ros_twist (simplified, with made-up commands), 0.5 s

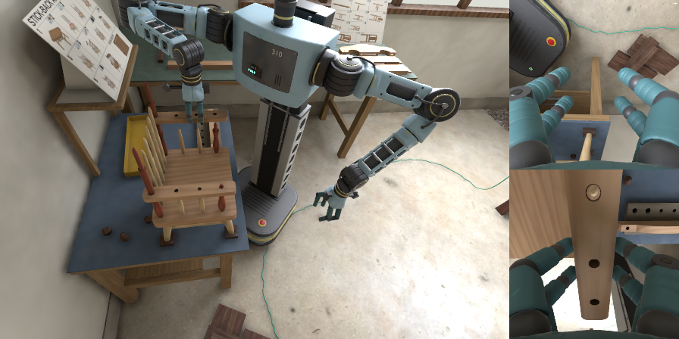R 311 -147 1012, 0 0 -100, -72 -69 0, 35, tips 19 -26 131, 19 26 131, -19 26 131, -19 -26 131. L 198 380 745, 15 -15 -98, 71 71 0, 50, tips 19 33 131, 19 -33 131, -19 -33 131, -19 33 131. Base. Camera 807 381 1595, -56 -30 -77, -56 82 9

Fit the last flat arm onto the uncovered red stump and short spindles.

right_twist: {linear: {x: 0.000, y: 0.001, z: -0.034}, angular: {x: 0.00, y: 0.00, z: 0.00}}
right_gripper: {position: 0.021}
right_thumb: {thumb_x: 0.000, thumb_y: 0.000, thumb_z: 0.000}
right_index: {index_x: 0.000, index_y: 0.000, index_z: 0.000}
right_middle: {middle_x: 0.000, middle_y: 0.000, middle_z: 0.000}
right_ring: {ring_x: 0.000, ring_y: 0.000, ring_z: 0.000}
left_twist: {linear: {x: 0.000, y: 0.000, z: 0.000}, angular: {x: 0.00, y: 0.00, z: 0.00}}
left_gripper: {position: 0.049}
left_thumb: {thumb_x: 0.000, thumb_y: 0.000, thumb_z: 0.000}
left_index: {index_x: 0.000, index_y: 0.000, index_z: 0.000}
left_middle: {middle_x: 0.000, middle_y: 0.000, middle_z: 0.000}
left_ring: {ring_x: 0.000, ring_y: 0.000, ring_z: 0.000}
cmd_vel: {linear: {x: 0.000, y: 0.000}, angular: {z: 0.000}}
